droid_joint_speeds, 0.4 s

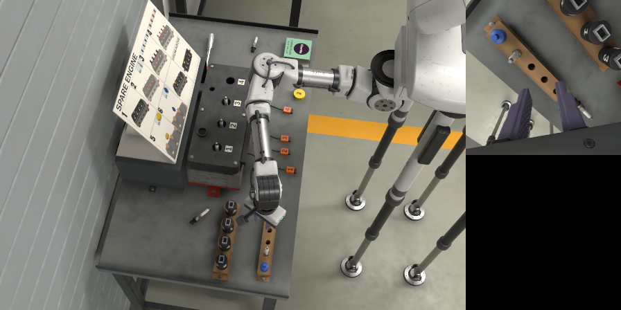R joints 0 100 -92 105 99 -86 44, 543 393 161, 1 0 -100, 87 -50 1, 30. Torso joints 643. Base. Camera 530 1017 1681, 8 -48 -87, -99 -16 0

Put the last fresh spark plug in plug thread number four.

[-0.32, -0.11, -0.13, -0.23, -0.11, 0.06, 0.09, 0.73, 0.000, 0.000, 0.000, 0.000]
